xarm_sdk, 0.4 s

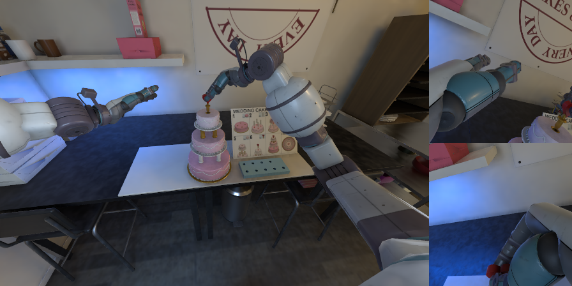R 757 -188 1268, 21 70 -68, 95 -31 -3, 0, tips 21 42 153, 25 69 154, 9 55 79. L 746 14 1227, -1 -87 -49, -97 13 -20, 58, tips 88 -109 107, 46 -181 114, 8 -193 122. Base. Head -18 37. Camera 189 -27 1474, 75 -25 -61, -32 -95 0
right.set_servo_cartesian([757.2, -188.4, 1268.1, -177.5, -46.8, 70.1])
right.set_gripper_position(0)
right.move_thumb(21.3, 42.2, 152.7)
right.move_index(24.6, 69.0, 154.2)
right.move_middle(8.6, 55.4, 79.1)
left.set_servo_cartesian([745.7, 14.4, 1227.1, -157.5, -57.7, -116.8])
left.set_gripper_position(413)
left.move_thumb(88.2, -108.6, 106.5)
left.move_index(46.4, -180.8, 114.4)
left.move_middle(7.9, -193.0, 122.1)
base.move(0.0, 0.0, 0.0)
head.move(-18.4, 37.4)

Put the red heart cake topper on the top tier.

right.set_servo_cartesian([757.2, -188.6, 1249.8, -176.4, -46.8, 69.5])
right.move_thumb(23.2, 55.3, 148.9)
right.move_index(26.3, 56.5, 149.6)
right.move_middle(8.6, 55.5, 79.0)
left.set_servo_cartesian([745.9, 14.4, 1227.0, -157.5, -57.7, -116.8])
left.set_gripper_position(411)
left.move_thumb(88.7, -108.2, 106.2)
left.move_middle(7.9, -194.1, 120.5)
base.move(0.1, -0.1, 0.0)
head.move(-18.3, 37.4)
